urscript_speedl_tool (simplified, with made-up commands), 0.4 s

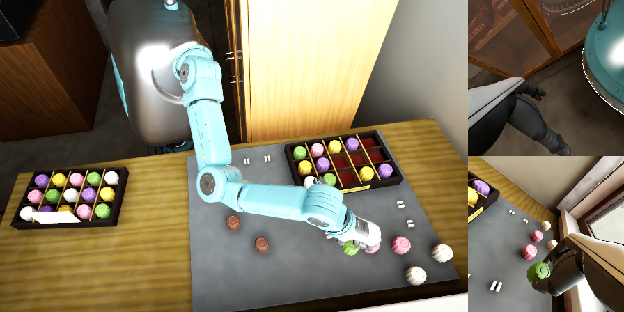R 241 728 251, 0 100 0, 98 0 -21, 19, tips 15 23 124, 15 70 126, 6 44 67. L -426 1280 1175, -31 94 -14, -85 -34 -40, 96, tips 15 12 123, 21 -106 124, 4 -106 125. Base. Camera 1642, -5 81 58, 100 6 0

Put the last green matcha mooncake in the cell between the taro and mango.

right: speedl(in_tool([0.232, 0.027, -0.016, -0.02, 0.00, 0.35]), a=5)
right: rq_move(245)
right: set_thumb([0.000, 0.000, 0.000])
right: set_index([0.000, 0.000, 0.000])
right: set_middle([0.000, 0.000, 0.000])
left: speedl(in_tool([0.000, 0.000, 0.000, 0.00, 0.00, 0.00]), a=5)
left: rq_move(0)
left: set_thumb([0.000, 0.000, 0.000])
left: set_index([0.000, 0.000, 0.000])
left: set_middle([0.000, 0.000, 0.000])
set_base([0.000, 0.000, 0.000])
